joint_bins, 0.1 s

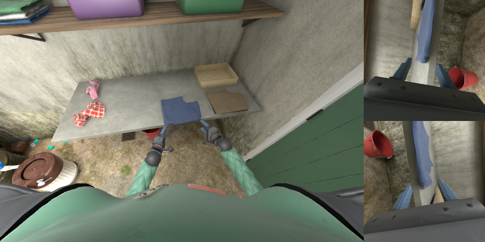R joints -18 25 -17 123 25 -21 82, 579 -142 868, 84 49 -23, 20 13 97, 64. L joints -27 11 -18 126 -20 -22 111, 529 112 865, 95 -22 -22, -21 6 -98, 63. Torso joints 823. Base. Head 0 55. Camera 124 -1 1571, 57 0 -82, 0 -100 0

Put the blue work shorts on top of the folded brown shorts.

126 123 128 125 125 135 127 149 126 121 130 124 123 135 127 146 128 128 128 128 128 128
